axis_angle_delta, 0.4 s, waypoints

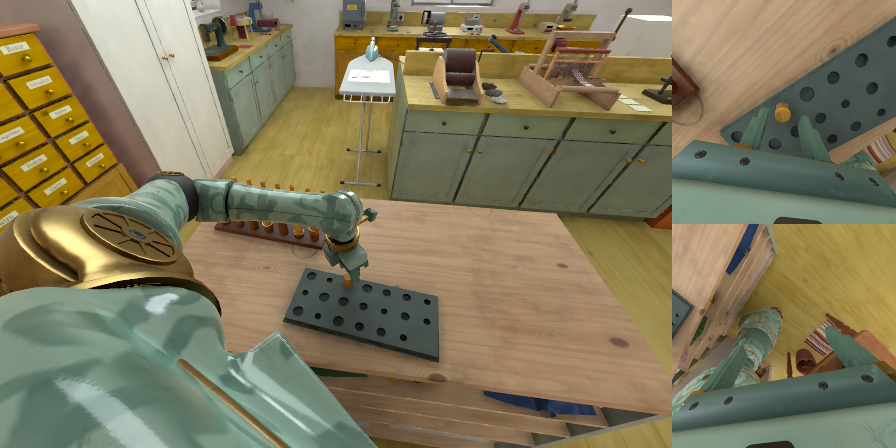R 329 -336 368, 0 1 -100, 0 -100 -1, 110. L 389 311 78, 15 -4 -99, -25 -97 0, 42. Base. Camera 95 58 613, 50 51 -70, 71 -70 0

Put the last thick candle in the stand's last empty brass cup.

right position: 0.0 0.0 0.0
left position: -0.1 0.1 -3.7
base: 0.0 0.0 0.0
